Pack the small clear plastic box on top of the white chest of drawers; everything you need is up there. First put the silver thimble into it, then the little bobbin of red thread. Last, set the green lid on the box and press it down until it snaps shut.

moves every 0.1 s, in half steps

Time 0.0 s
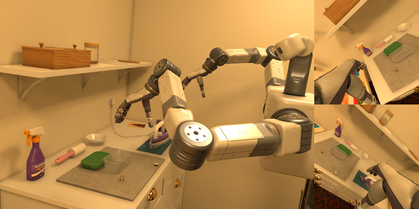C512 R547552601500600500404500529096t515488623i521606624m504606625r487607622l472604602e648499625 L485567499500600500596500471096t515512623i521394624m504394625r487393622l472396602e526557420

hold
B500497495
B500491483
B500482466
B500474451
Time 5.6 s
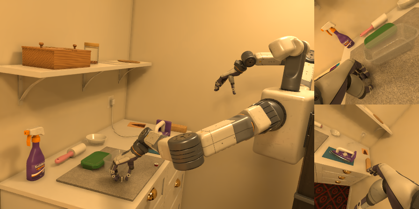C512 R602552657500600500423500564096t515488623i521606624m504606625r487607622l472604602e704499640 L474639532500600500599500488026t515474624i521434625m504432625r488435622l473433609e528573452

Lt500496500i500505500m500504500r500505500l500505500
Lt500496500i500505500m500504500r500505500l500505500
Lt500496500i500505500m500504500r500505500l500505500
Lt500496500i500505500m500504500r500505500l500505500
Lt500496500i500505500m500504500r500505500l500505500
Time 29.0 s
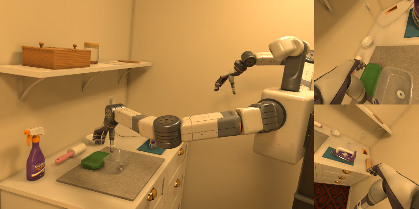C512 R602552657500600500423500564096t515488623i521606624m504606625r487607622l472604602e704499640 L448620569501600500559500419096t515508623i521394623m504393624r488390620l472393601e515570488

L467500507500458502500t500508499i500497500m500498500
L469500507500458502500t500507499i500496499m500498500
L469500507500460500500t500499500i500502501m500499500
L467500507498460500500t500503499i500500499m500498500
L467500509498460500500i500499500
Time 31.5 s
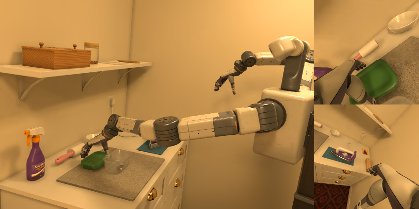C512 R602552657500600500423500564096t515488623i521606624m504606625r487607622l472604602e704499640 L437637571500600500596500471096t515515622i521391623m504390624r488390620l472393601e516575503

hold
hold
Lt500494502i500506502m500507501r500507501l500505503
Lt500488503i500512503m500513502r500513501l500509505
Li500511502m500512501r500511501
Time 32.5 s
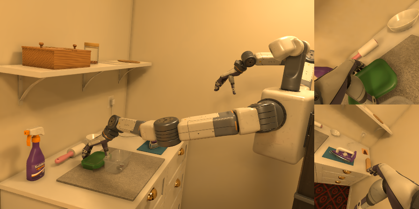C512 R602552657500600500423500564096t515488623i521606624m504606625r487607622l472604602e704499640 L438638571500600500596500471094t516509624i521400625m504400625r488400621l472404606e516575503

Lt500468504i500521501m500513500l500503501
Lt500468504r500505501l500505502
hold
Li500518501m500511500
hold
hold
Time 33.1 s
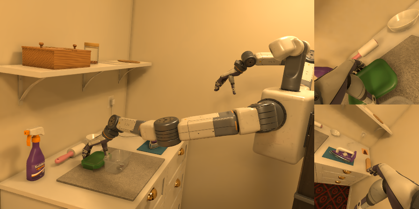C512 R602552657500600500423500564096t515488623i521606624m504606625r487607622l472604602e704499640 L438637571500600499596500471094t516510624i521402625m504401625r488401622l472409608e516575503

L492486502
L487466505
L483446506
L487436505
L500430500
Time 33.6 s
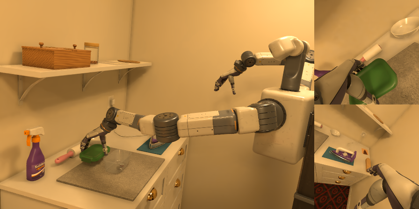C512 R602552657500600500423500564096t515488623i521606624m504606625r487607622l472604602e704499640 L435627572500600500596500471094t516510624i521402625m504401625r487401622l472409608e515571505

L518434496
L534452488e491478453
L540472487e496482448
L530492489t499467504r501503500e498494466
L514502497
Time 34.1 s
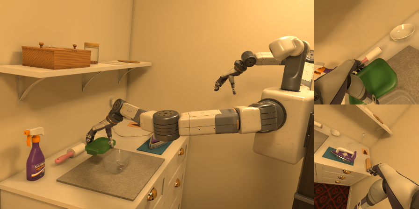C512 R602552657500600500423500564096t515488623i521606624m504606625r487607622l472604602e704499640 L442618570499600500596501471094t516510624i521402625m504401625r488401622l472409608e514567495

hold
hold
hold
L500500500
hold
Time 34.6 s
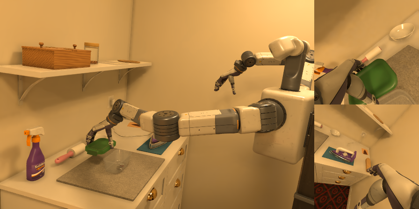C512 R602552657500600500423500564096t515488623i521606624m504606625r487607622l472604602e704499640 L442619570500600499596500471094t515510624i521402625m504401625r488401621l472409608e514567495

L514498497497500497500t499462503i499521501m500512500r500505501
L539494491494500491500
L564490486489500486500t500461503
L582486482484500483500t500463503m501513500r500504501
L580496482484500483500
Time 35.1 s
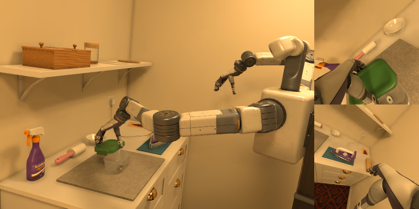C512 R602552657500600500423500564096t515488623i521606624m504606625r487607622l472604602e704499640 L455617567509599491595489472093t515509624i521401625m504401625r488400622l472409608e514566491

L562516486487500487500
L539532491492500492500
L518534496
L505524495500500498500
L499514488502500498500e500496490
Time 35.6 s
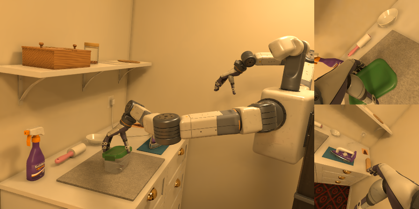C512 R602552657500600500423500564096t515488623i521606624m504606625r487607622l472604602e704499640 L463623565514598487595483473093t515509624i521401625m504401625r488400622l472409608e514568489

L498506484505500497500e501496479
L501508485513498495500e505502468
L504512491515498495500
L507508494512498497500
L510506498507500505500
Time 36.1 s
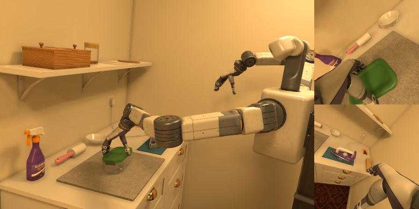C512 R602552657500600500423500564096t515488623i521606624m504606625r487607622l472604602e704499640 L463625563517599496594483472093t515509624i521401625m504401625r488400622l472409608e515568483

L510508498506500517500
L508512498507500523500
L506514499506500519500
L503514497503500512500
hold
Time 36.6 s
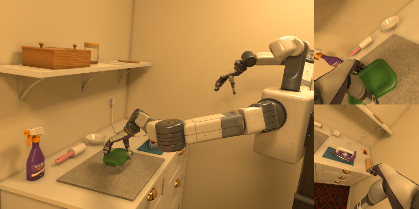C512 R602552657500600500423500564096t515488623i521606624m504606625r487607622l472604602e704499640 L464627563503600500596498471094t515510624i521401625m504401625r488400622l472409608e517570478

L500508500
L500508500500500498500
hold
L500510500
L500518500
L500528500
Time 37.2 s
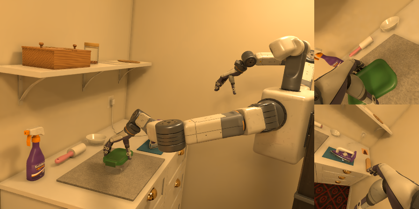C512 R602552657500600500423500564096t515488623i521606624m504606625r487607622l472604602e704499640 L464627563502600501596498472094t515510624i521402624m504401625r488400622l472409608e517570477

L500536498
L500544498
L500544498t501462503i500523501m500513500
hold
hold
L500540498
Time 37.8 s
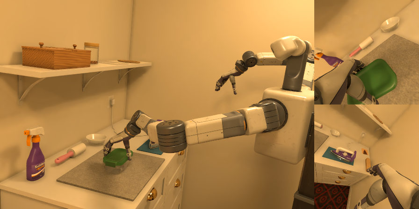C512 R603552657500600500423500564096t515488623i521606624m504606625r487607622l472604602e704499640 L464628563500600501596500472094t515511623i521402624m504402625r488401622l472408608e517571478

L500526498
L500510498
L500500498
L500492498
L502486498
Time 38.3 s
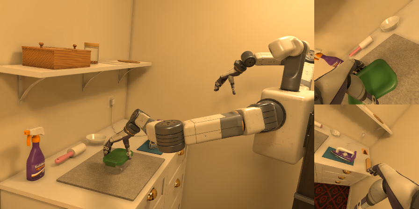C512 R601552657500600500423500564096t515488623i521606624m504606625r487607622l472604602e704499640 L464627562503600500596497471093t515510624i521402624m504401625r488401622l472409608e517571477

L502482500
L500486502
hold
hold
hold
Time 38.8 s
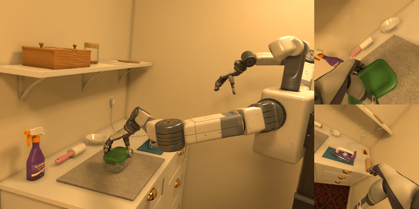C512 R602552657500600500423500564096t515488623i521606624m504606625r487607622l472604602e704499640 L464625563503600500596497471093t515510624i521402624m504401625r488401622l472409608e517570477

hold
hold
L502508500
L500518500
L500520500
L500512500t500472504i500517502m500509500r500503500
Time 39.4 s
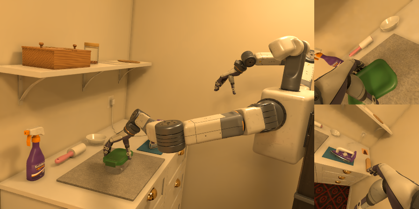C512 R602552657500600500423500564096t515488623i521606624m504606625r487607622l472604602e704499640 L464627563503600500596498472093t515510624i521402624m504401625r488401622l472409608e517571478

Lt500491502i500506501m500503500r500501500
Lt500501499i500499500m500499500r500499500
Lt500503498i500497500m500497500r500497500l500498499
Lt500505497i500496500m500495500r500495500l500496498
Lt498510495i500486496m500487498r500489498l499484492
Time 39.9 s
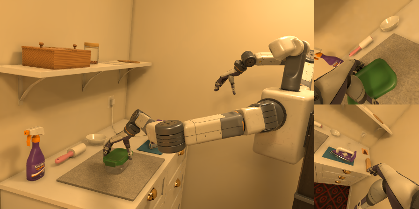C512 R602552657500600500423500564096t515488623i521606624m504606625r487607622l472604602e704499640 L464628563502600500596498472096t515513622i521398624m504398625r488398622l472407608e517571477

Lt500507497i500490497m500490498l498480489
Lt500501500i500494498m500494498r500494498l500484490
L498496500t501497502m500500499l501496497
L500476500i500501500e497484497
L502452500i500501500l500502501
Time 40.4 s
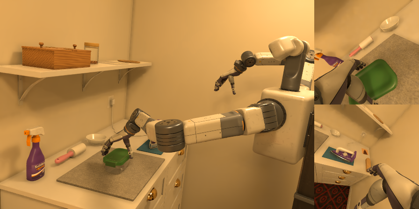C512 R602552657500600500423500564096t515488623i521606624m504606625r487607622l472604602e704499640 L464625563503600500596497471096t515517621i521389622m504389623r488389619l472392599e517570477

L510426498
L519414494500500502500
L534412488l499498499
L546422486498500502500l499498499
L548436485498500502500
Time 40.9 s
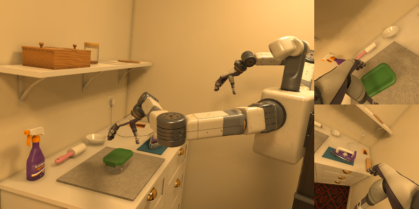C512 R602552657500600500423500564096t515488623i521606624m504606625r487607622l472604602e704499640 L472605560501600500596499472096t515517621i521390622m504389623r488389619l472392600e517563473

L544454488l500498499
L527474492500500500500
hold
hold
L498500500
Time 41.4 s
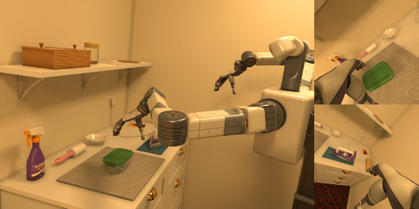C512 R602552657500600500423500564096t515488623i521606624m504606625r487607622l472604602e704499640 L476601559500600500596500472096t515517621i521390622m504389623r488389619l472392600e517561470

hold
hold
hold
hold
hold
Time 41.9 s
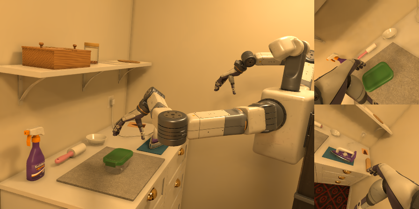C512 R602552657500600500423500564096t515488623i521606624m504606625r487607622l472604602e704499640 L476601559500600500596500472096t515517621i521390622m504389623r488389619l472392600e517561470

hold
hold
hold
hold
hold
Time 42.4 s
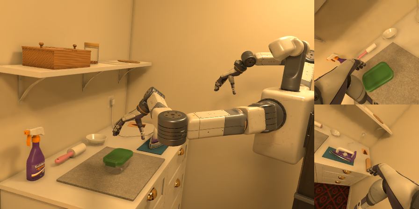C512 R602552657500600500423500564096t515488623i521606624m504606625r487607622l472604602e704499640 L476601559500600500596500472096t515517621i521390622m504389623r488389619l472392600e517561470

done
